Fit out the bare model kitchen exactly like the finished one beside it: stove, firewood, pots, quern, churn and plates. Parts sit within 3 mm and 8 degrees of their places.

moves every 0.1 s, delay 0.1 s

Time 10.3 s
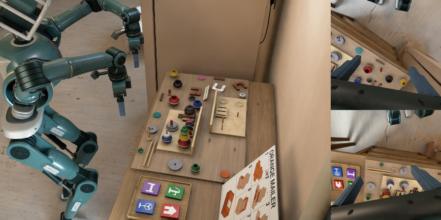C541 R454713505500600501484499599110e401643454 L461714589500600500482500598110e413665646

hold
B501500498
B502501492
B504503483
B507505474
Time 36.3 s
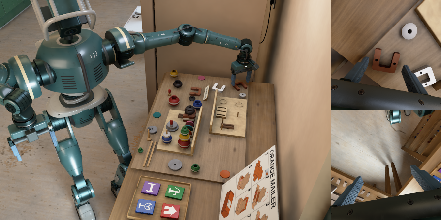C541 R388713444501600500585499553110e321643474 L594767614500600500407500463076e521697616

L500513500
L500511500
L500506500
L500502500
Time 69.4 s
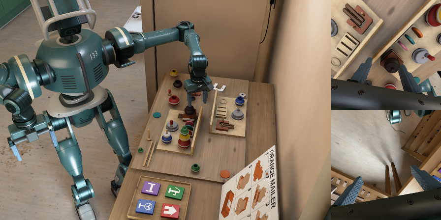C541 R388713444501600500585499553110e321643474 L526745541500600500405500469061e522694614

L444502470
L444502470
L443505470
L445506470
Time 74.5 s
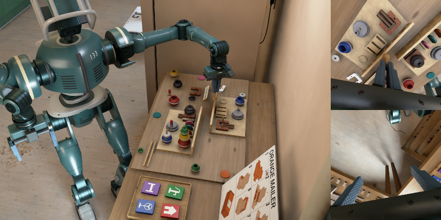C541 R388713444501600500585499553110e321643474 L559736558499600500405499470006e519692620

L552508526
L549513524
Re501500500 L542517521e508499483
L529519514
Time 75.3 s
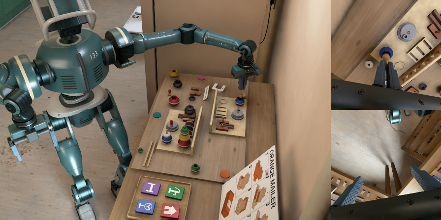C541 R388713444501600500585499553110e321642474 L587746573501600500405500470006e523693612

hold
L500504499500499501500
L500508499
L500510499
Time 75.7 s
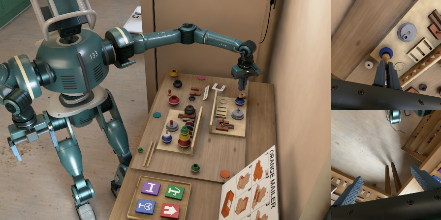C541 R388713444501600500585499553110e321642474 L587748572500600500405500469006e523693612

L500511499
L500513499
L500515500
L500514500
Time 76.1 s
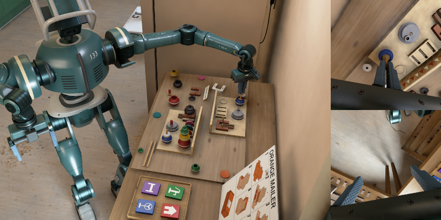C541 R388713444501600500585499553110e321642474 L587754572500600500405500469006e523694611

L500511500
L500505500
hold
hold
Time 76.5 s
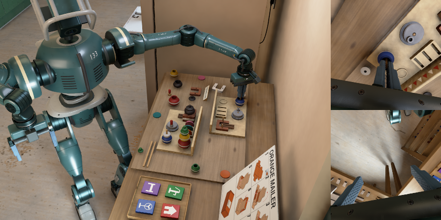C541 R388713444501600500585499553110e321642474 L587756572500600500405500469006e523695611

L499500500500500500517
hold
L500500500
hold
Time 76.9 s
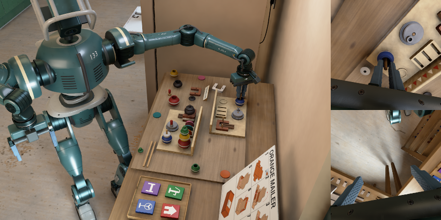C541 R388713444501600500585499553110e321642474 L587756572500600500405500469022e523695611

hold
hold
L500491500500500500526
L501482501
L502478506
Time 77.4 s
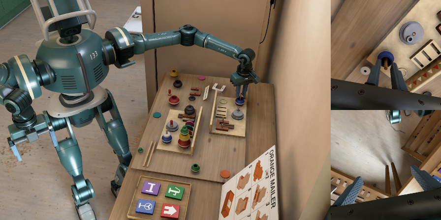C541 R388713444501600500585499553110e321642474 L587754572500600500405500469029e523694612

L505481515
L511497530
L515516541
L514532539
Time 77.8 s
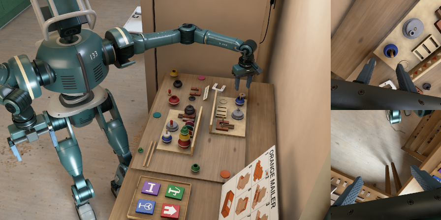C541 R388713444501600500585499553110e321643474 L591751584500600499405500469049e522694613

L510538529501501500500
L505532515
L502522505
L501511501
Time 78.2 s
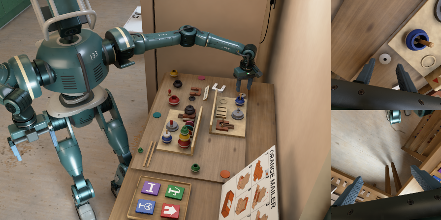C541 R388713444501600500585499553110e321642474 L594765592500600500405500470049e523697611

L500503500
hold
hold
L500505500
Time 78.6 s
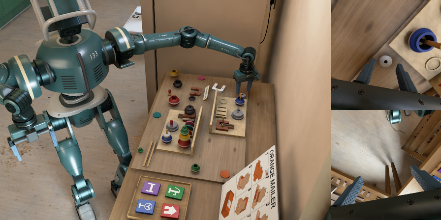C541 R388713444501600500585499553110e321642474 L594765592500600500405500470049e523697611

L500510500
L500512500
L500510500
L500506500
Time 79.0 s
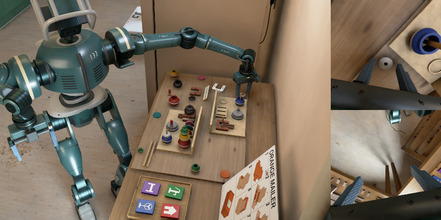C541 R388713444501600500585499553110e321642474 L594770592500600500405500470049e523698610

hold
hold
hold
L500500500499500500479
hold
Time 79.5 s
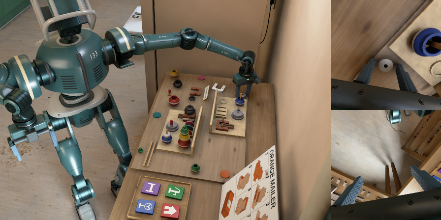C541 R388713444501600500585499553110e321642474 L594770592500600500405500470049e523698610

hold
hold
hold
L500500500500500500495
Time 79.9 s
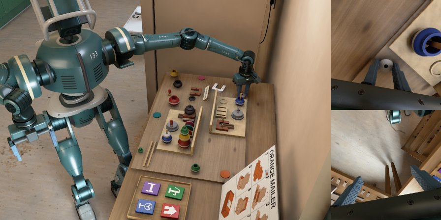C541 R388713444501600500585499553110e321642474 L594770592500600499405500470030e523698610

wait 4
L500489500
L499477498
L495465490
L491458480
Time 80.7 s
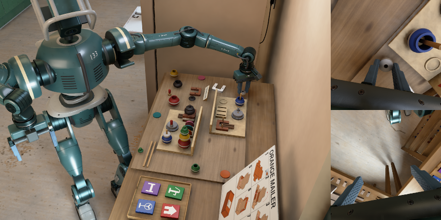C541 R388713444501600500585499553110e321642474 L593759589500600499405500470030e522696613

L487458472
L484464467
L486476472
L491487480500500500500
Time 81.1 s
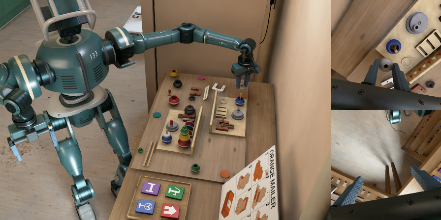C541 R388713444501600500585499553110e321642474 L587746578500600500405500470030e522694615

L496495490
hold
hold
L500501500
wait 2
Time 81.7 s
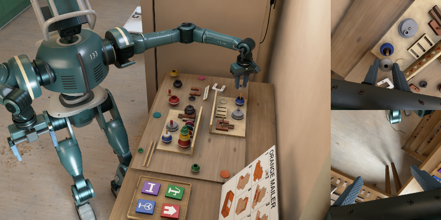C541 R388713444501600500585499553110e321642474 L586745575500600499405500470030e522693615

L500501500
hold
hold
hold
L501504495
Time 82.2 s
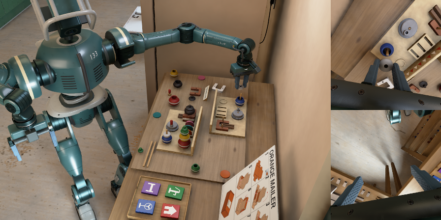C541 R388713444501600500585499553110e321642474 L586745575500600499405500470030e522694615

L502507491500499501500
L502509491
L502510494
L501511498
